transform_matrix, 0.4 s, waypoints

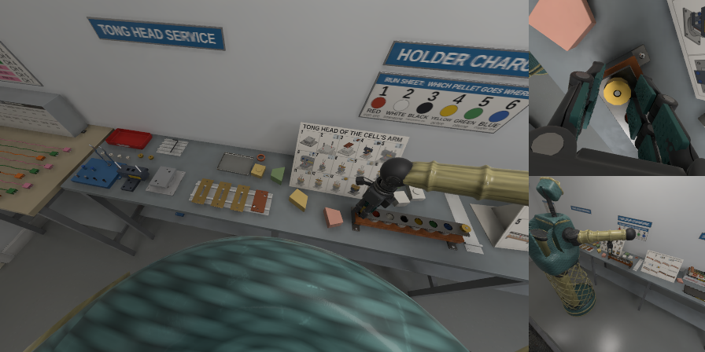R 540 -284 950, -2 -1 -100, 73 -69 0, 38. Base. Camera 122 17 1633, 57 14 -81, 23 -97 0
matrix: 0.688 0.726 -0.016 0.540 0.726 -0.688 -0.011 -0.284 -0.019 -0.004 -1.000 0.950; gripper: 0.038
base: 0.000 0.000 0.000

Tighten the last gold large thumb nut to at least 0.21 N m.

matrix: -0.082 0.997 -0.014 0.539 0.997 0.082 -0.015 -0.284 -0.014 -0.015 -1.000 0.950
